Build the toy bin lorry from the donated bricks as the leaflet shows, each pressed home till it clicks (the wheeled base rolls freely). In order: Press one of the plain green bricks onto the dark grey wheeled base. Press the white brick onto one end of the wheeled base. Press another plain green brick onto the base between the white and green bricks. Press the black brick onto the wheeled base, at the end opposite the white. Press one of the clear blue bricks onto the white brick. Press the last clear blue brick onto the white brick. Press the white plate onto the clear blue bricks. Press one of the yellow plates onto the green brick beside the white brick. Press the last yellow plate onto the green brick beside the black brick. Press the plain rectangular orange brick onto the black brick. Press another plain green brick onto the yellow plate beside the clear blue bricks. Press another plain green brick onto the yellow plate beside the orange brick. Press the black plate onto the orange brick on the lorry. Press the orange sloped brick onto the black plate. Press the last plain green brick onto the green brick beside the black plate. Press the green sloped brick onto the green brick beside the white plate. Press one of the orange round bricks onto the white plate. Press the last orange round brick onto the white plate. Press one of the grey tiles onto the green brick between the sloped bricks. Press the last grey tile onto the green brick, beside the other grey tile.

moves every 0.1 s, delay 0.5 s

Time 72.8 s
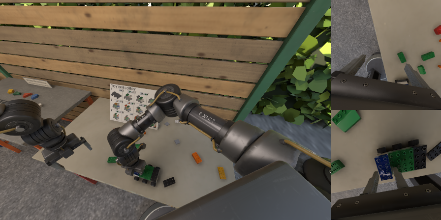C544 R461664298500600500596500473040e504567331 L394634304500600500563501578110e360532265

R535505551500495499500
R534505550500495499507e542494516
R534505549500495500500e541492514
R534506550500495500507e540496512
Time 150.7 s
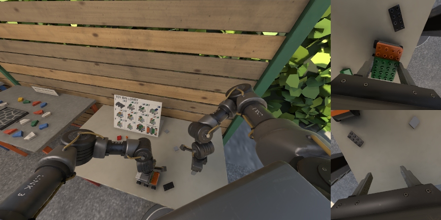C544 R539670307500600500527500596078e581575344 L475689299500600500472500404063e421593298

hold
hold
hold
R491505495500506500500 L499488500
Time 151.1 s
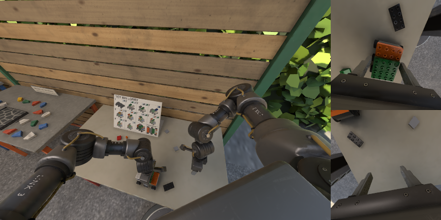C544 R539670307500600500527500596078e581575344 L475689298500600500472500404078e421593297

R482510490500514500504 L496477500
R471517484500522500500 L482471500
R463521481500528500507 L464474499e465476501
R458524478500531500500 L450480499
R456525478500533500500e441527491 L444486498
R457525477500533500500 L443491498499500500500
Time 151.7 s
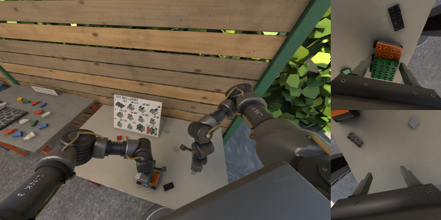C544 R539670307500600500529500596078e580575344 L475688298500600500473500404078e420592298

R459526478500533500500 L443492498
R463526480500530500500 L443492499
R469525483500527500500 L442492498
R478521488500518501500 L442493499e452484470
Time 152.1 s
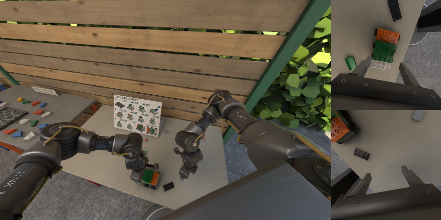C544 R525678300500600500560500580085e561585344 L463677298500600501472501404078e408583298

R488515493500509501500 L442493498e456482469
R496508498 L446493499
R500503500 L452493499
R501501500500500500500 L464495500
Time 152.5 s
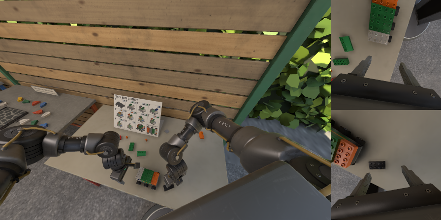C544 R510688292501600500588499547085e542596338 L441674298500600500472500404078e387578290

L476497499
L488499500
hold
hold
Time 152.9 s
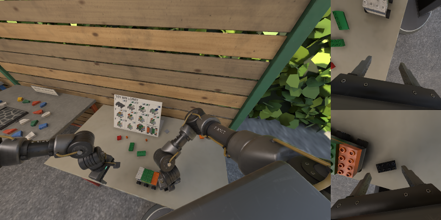C544 R503695288500600500595500532085e538602334 L417671297500600500472500404078e367570275

hold
hold
R501510500
R501520500
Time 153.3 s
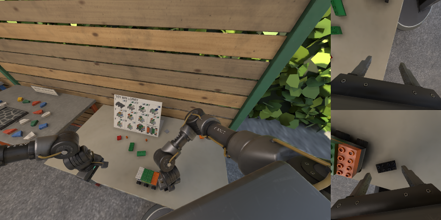C544 R504695288500600500595500532085e538602334 L408670297500600500472500404078e363569271

R502523500
R501517500
R500511500
R499506500
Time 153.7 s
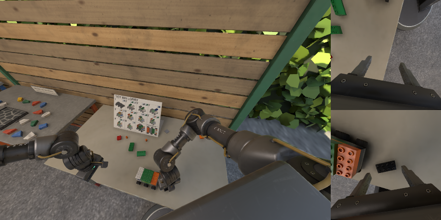C544 R503695288500600500595500532085e538602334 L408670297500600500472500404078e363569271

hold
hold
hold
R501500499500500500467
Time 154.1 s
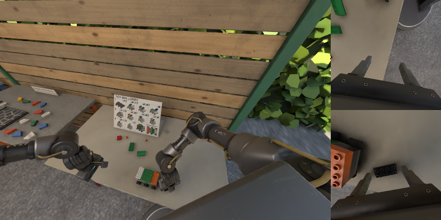C544 R504703288500600500595500532085e540607331 L408670297500600500472500404078e363569271

hold
hold
R500500500
hold
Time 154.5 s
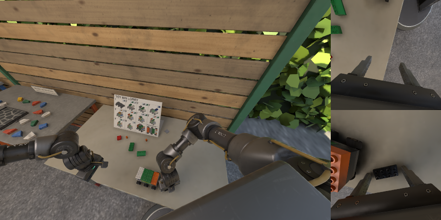C544 R504704288500600500595500532085e540607331 L408670297500600500472500404078e363569271

hold
hold
hold
R500489500
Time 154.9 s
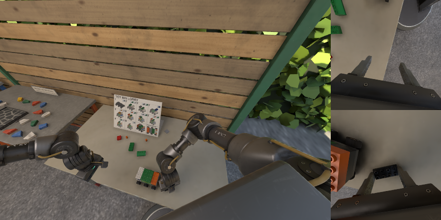C544 R504704288500600500595500532062e540607331 L408670297500600500472500404078e363569271

R499477500500498500500
R497467501500489500500
R495465502500479500500e482472512
R489466504500471500500
R483469506500466499500
R476475508500465499500
R472481510500465500500
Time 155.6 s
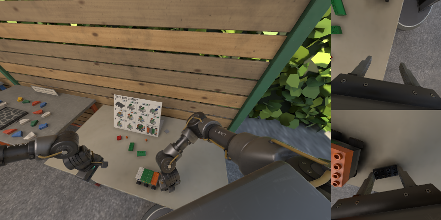C544 R504698288500600500594500534062e539603333 L408670297500600500472500404078e363569271

R472487510500468500500
R473492510500471500500
R478497508500477500500
R482500507500482500500
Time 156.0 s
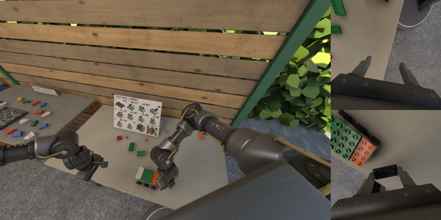C544 R499685290500600500574500568062e529591337 L408670297500600500472500404078e363569271

R486502504500490501500
R490503503
R495503502
R499501501500500500500
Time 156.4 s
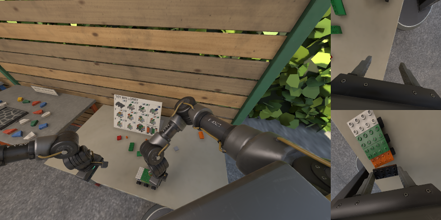C544 R489681294500600500543500590062e523586337 L408670297500600500472500404078e363569271

R500500500
hold
hold
hold
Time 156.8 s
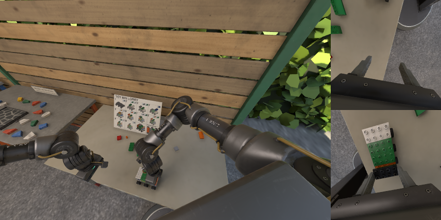C544 R483682296500600500528500596062e520585336 L408670297500600500472500404078e363569271

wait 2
R502502500
R504503500
R504506500
R502507500
R500508500
R498507500
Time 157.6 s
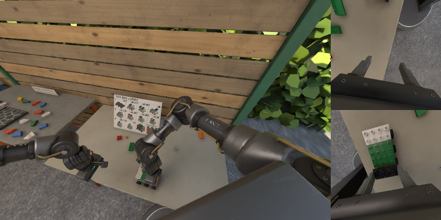C544 R483682296500600500528500596062e520585336 L408670297500600500472500404078e363569271

hold
R499502499
R499504499
R500507499
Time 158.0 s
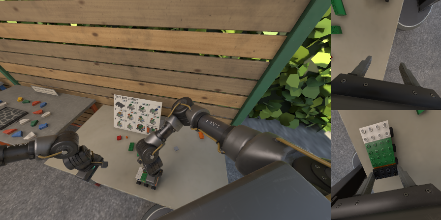C544 R484684296500600500528500596062e521587335 L408670297500600500472500404078e363569271

R500510499
R501512500 L500500500
R501510500
hold
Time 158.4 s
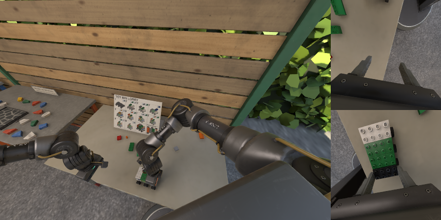C544 R483685296500600500528500596062e521588335 L408670297500600500472500404078e363569271

hold
hold
hold
hold
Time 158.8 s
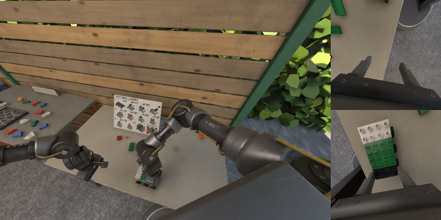C544 R483686297500600501528500596063e521589335 L408670297500600500473500404078e363569272

R501505499
R502501499500500500515
R501500500
hold
hold
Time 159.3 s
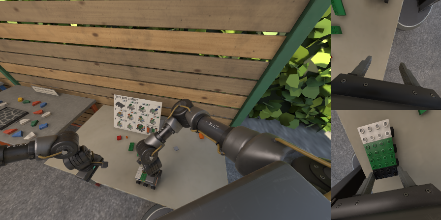C544 R483686297500600500528500596062e521589335 L408670297500600500472500404078e363569272

hold
hold
hold
R502490502500502500500
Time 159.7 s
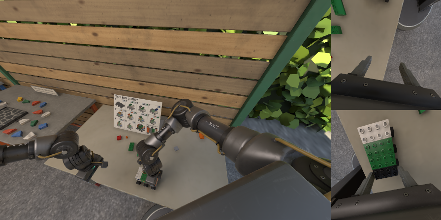C544 R483686296500600500528500596074e521588334 L408669297500600499472500404078e363569271

R507480506500507500500e505483509
R520480518500518500500
R532489529499529500503
R541498537499536500500
R543503539500538500500
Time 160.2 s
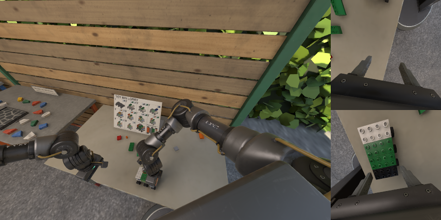C544 R483686296500600500528500596077e521588335 L408669297500600500472500404078e363569271

R543506539500538500500
R543506538500538500500
R542506538500538500500
R542506538500538500503e553495501
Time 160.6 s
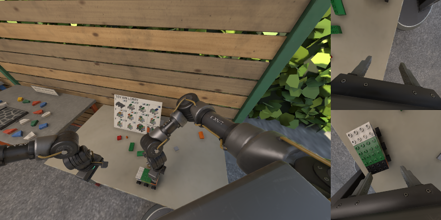C544 R490680302500600500548500588077e530583340 L408670297500600500472500404078e363569272

R542506539500537500500
R543506540500537500500
R542505539500537500500
R543505539500538499500
